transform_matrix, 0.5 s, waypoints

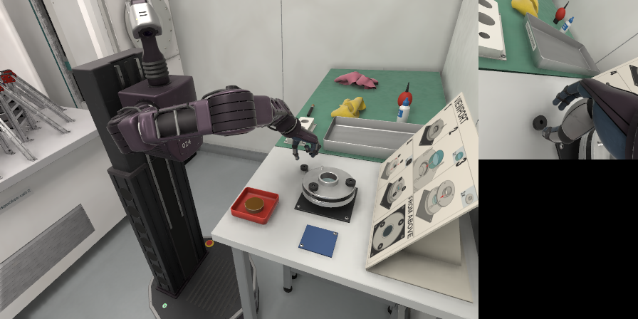R 432 171 921, 0 0 -100, 74 67 0, 38, tips 13 14 105, 20 65 106, 5 64 105, -8 34 55, -18 33 49. Base. Camera 647 -600 1432, -43 72 -54, 88 46 -10
matrix: -0.669 0.744 0.004 0.432 0.744 0.669 -0.002 0.171 -0.004 0.002 -1.000 0.921; gripper: 0.038; thumb: 0.013 0.014 0.105; index: 0.020 0.065 0.106; middle: 0.005 0.064 0.105; ring: -0.008 0.034 0.055; little: -0.018 0.033 0.049
base: 0.000 0.000 0.000

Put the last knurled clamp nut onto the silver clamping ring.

matrix: -0.668 0.744 0.004 0.430 0.744 0.668 -0.002 0.170 -0.004 0.002 -1.000 0.876; thumb: 0.012 0.014 0.105; index: 0.020 0.064 0.106; middle: 0.005 0.065 0.105
